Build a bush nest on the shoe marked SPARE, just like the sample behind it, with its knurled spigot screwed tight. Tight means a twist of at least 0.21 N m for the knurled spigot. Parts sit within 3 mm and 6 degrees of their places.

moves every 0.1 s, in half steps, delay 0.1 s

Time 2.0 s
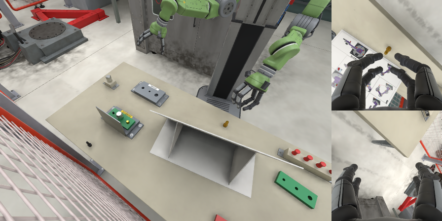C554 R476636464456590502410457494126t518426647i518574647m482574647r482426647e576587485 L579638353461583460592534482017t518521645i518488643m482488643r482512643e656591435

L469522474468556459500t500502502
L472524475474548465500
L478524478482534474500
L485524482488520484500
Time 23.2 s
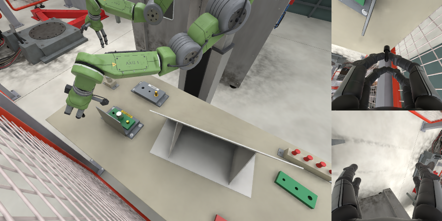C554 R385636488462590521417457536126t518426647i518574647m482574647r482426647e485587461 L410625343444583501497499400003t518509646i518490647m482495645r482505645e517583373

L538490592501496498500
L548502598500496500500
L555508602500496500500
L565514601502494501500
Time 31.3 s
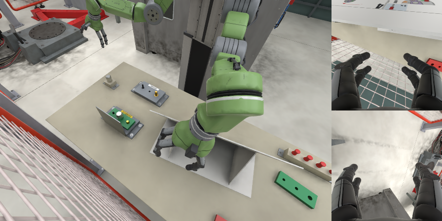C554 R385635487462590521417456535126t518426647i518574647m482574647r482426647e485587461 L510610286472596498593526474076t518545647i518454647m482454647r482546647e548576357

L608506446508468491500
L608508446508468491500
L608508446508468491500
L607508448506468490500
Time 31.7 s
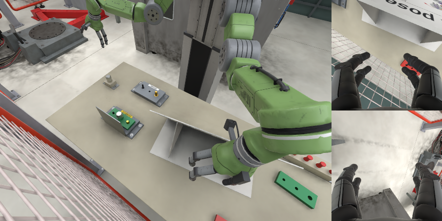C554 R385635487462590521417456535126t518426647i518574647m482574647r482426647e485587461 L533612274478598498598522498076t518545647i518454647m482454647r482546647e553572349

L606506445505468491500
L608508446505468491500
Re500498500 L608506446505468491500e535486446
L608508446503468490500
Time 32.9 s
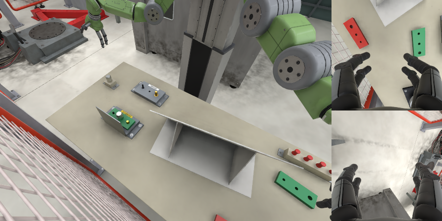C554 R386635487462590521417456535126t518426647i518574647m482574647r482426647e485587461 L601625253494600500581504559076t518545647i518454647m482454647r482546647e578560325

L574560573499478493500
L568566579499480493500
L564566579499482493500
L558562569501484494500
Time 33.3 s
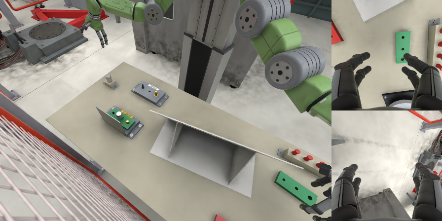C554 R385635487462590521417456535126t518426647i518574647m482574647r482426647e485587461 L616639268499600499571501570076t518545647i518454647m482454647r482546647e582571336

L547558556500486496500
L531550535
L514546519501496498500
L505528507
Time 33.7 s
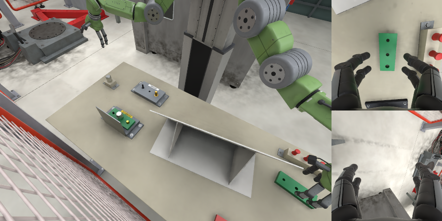C554 R386635487462590521417456535126t518426647i518574647m482574647r482426647e485587461 L621648274500600500568500574076t518545647i518454647m482454647r482546647e584576341

hold
hold
hold
hold
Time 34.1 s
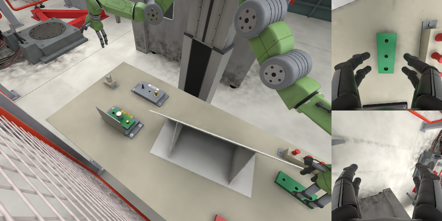C554 R385635487462590521417456535126t518426647i518574647m482574647r482426647e485587461 L621650275500600500568500574076t518545647i518454647m482454647r482546647e584576341

hold
L498498503
L497498505
hold
hold
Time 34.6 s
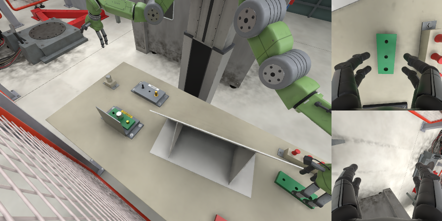C554 R385635487462590521417456535126t518426647i518574647m482574647r482426647e485587461 L621650275500600500568500574076t518545647i518454647m482454647r482546647e583576342

hold
L500510500t500496500i500504500m500504500r500496500
L500524500i500505500
L500538500498498499500t500496500m500504500r500496500
L503542499497498501500i500504500m500504500r500496500
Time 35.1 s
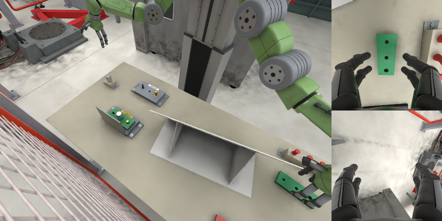C554 R385635487462590521417456535126t518426647i518574647m482574647r482426647e485587461 L621653275500600500567500574069t518542647i518458647m482457647r482543647e584576341

L502538501t500492499i500512499m500513499r500487499
L502526501t500496500i500503500m500504500r500496500
L499512502t500493500i500505500m500506500r500494500
L499502502t500495500i500505500m500505500r500495500
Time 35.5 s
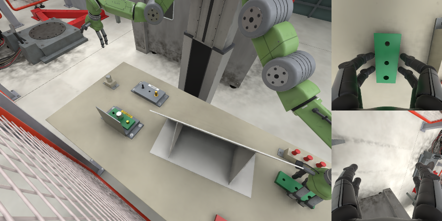C554 R386635487462590521417456535126t518426647i518574647m482574647r482426647e485587461 L621661274500600500567501574056t518536647i518465646m482465647r482535647e585576339

Lt500495500i500505500
Lt500499500i500501500m500501500r500499500
Lt500488497i500516496m500517496r500483496
Lt500477493i500531490m500532490r500468490
Lt500470489i500541483m500541483r500459483
Lt500472490i500538485m500539484r500461484
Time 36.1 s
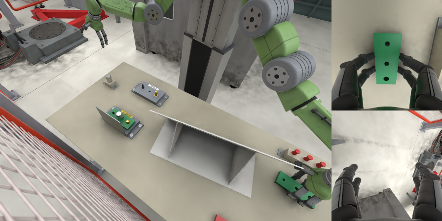C554 R386635487462590521417456535126t518426647i518574647m482574647r482426647e485587461 L621661274500600499567501574048t518531646i518468646m482468646r482531646e585576339

L499494502t500475492i500536487m500536486r500464487
L497478501t500476492i500534487m500535487r500466487
L493460496t500477493i500534488m500534488r500467488
L477452485i500533489
L457450471
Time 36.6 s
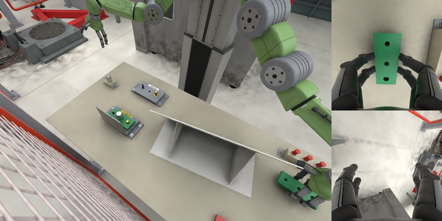C554 R386635487462590521417456535126t518426647i518574647m482574647r482426647e485587461 L618654272500600499567501574048t518532646i518468646m482468646r482532646e583576340

L435452457m500533488r500468489
L418456445t500478493i500532489
L409458438500498500500
L404458437
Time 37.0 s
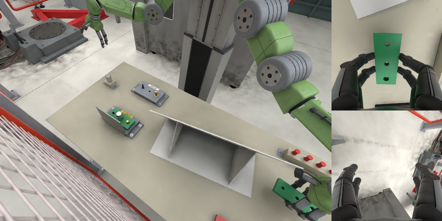C554 R385635487462590522417456535126t518426647i518574647m482574647r482426647e485587461 L601645260500600499566500575048t518532646i518468646m482468646r482532646e577572334

L400458446500498500500
L394458459
L388460483
Re500498500 L386462507499498502500e447518516
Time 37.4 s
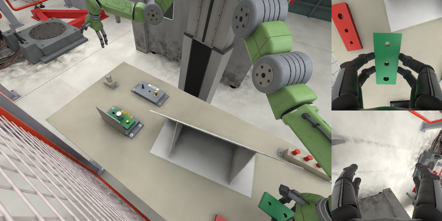C554 R385635487462590522417456535126t518426647i518574647m482574647r482426647e485587461 L578638253501600499566500575048t518532646i518468646m482468646r482532646e567568329

L387468531e448530535
L390472546e452532544
Re500504500 L392476554502498501500
L392478554
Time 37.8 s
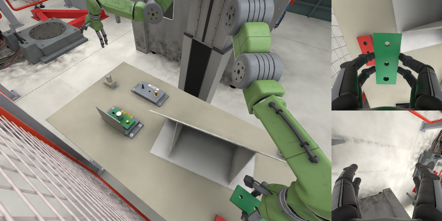C554 R385635487462590522417456535126t518426647i518574647m482574647r482426647e485586461 L558633260501600499565501576048t518532646i518468646m482468646r482532646e557575338

L392476554502498501500
L392476554
L392476554501498503500
L392476554
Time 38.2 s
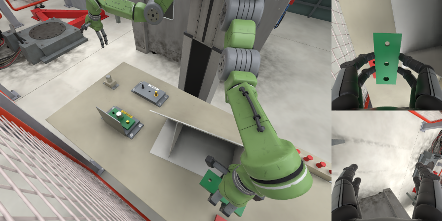C554 R385635487462590522417456535126t518426647i518574647m482574647r482426647e485587461 L535628271501600499564501577048t518532646i518468646m482468646r482532646e549576347

L392476554502498501500
L391476556502498501500
L392476554502498501500
L392476554502498501500
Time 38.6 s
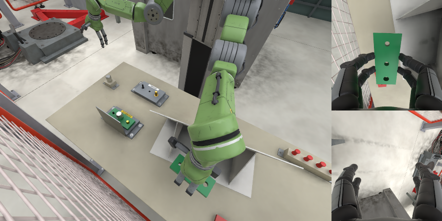C554 R385635487462590521417456535126t518426647i518574647m482574647r482426647e485587461 L512624282501600499562501578048t518532646i518468646m482468646r482532646e541574353

L392476554502498501500
L392476554
L392474554501498503500e457484508
L393476552e455484507
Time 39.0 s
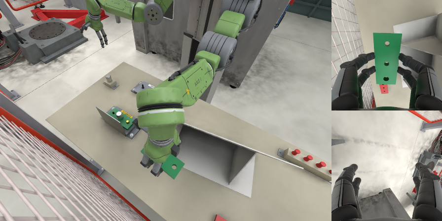C554 R385635487462590521417456535126t518426647i518574647m482574647r482426647e485587461 L489619293501600499561500579048t518532646i518468646m482468646r482532646e533571356

L395478556500498500500e452484508
L402480564500498500500
L422490578
L445500591501498503500
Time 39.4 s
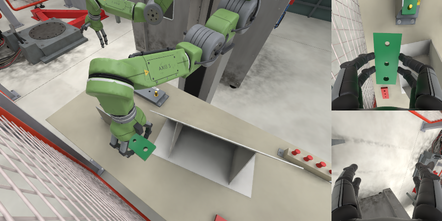C554 R385636487462590521417456535126t518426647i518574647m482574647r482426647e485587461 L469616307501600499560500580048t518532646i518468646m482468646r482532646e524568359

L475516603
L498524611501498503500
L513530617502498501500
L517532617
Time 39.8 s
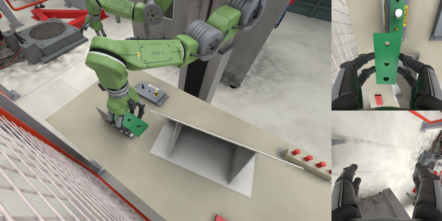C554 R385635488462590521417456536126t518426647i518574647m482574647r482426647e485587461 L467621332500600499559501581048t518532646i518468646m482468646r482532646e530572372

Re498498499 L520536616503498499500e548528557
L520538616
L520536616502498501500
L520534616500498500500
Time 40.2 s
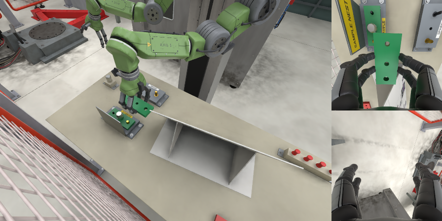C554 R385636487462590521417457535126t518426647i518574647m482574647r482426647e485586461 L470628353500600499558501582048t518532646i518468646m482468646r482532646e541577383

L520536616
L520536616503498499500
L520534612
L518534607
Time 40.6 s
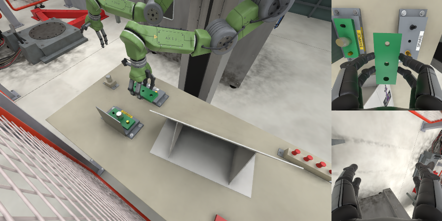C554 R385636488462590521417456536126t518426647i518574647m482574647r482426647e485586461 L473636377500600498557501582048t518532646i518468646m482468646r482532646e549578388

L517534592
L514534574
L510534547
L505532524
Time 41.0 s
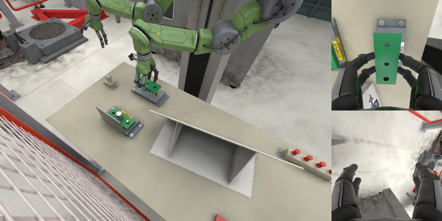C554 R385636488462590521417457535126t518426647i518574647m482574647r482426647e485586461 L476643393501600499557501582048t518532646i518468646m482468646r482532646e552580389

L503520506
L502506501
L503498499
hold
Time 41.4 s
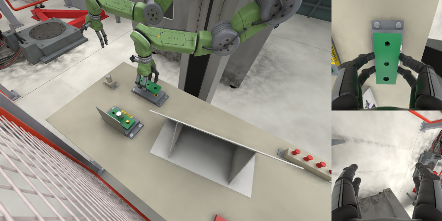C554 R385636487462590521417457535126t518426647i518574647m482574647r482426647e485586461 L476646394501600499557500582048t518532646i518468646m482468646r482532646e553581389

hold
hold
L503498499
L504500497
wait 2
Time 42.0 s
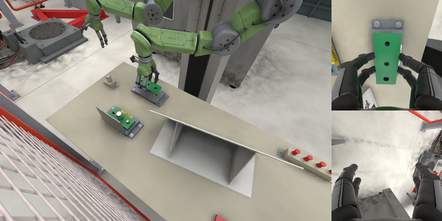C554 R385636487462590521417457535126t518426647i518574647m482574647r482426647e485586461 L476646394501600500557500582048t518532646i518468646m482468646r482532646e553581389

hold
Re500498500 L504500500500498500500e503508499
L506504501
L505506503499498502500
L503508502
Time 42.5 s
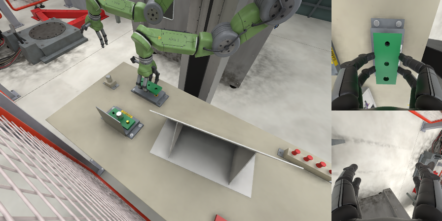C554 R385636487462590521417457535126t518426647i518574647m482574647r482426647e485586461 L477647394500600499556500583048t518532646i518468646m482468646r482532646e554582389

L503510499
L503508499
L502508501
L502510501
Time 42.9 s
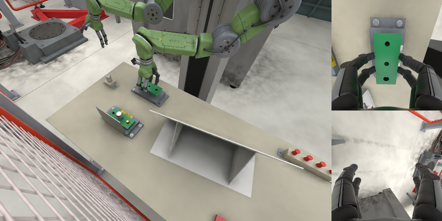C554 R385636487462590521417457535126t518426647i518574647m482574647r482426647e485586461 L477649394500600499556501583048t518532646i518468646m482468646r482532646e554583389

L502510501
L503510499
L503510499
L503510499
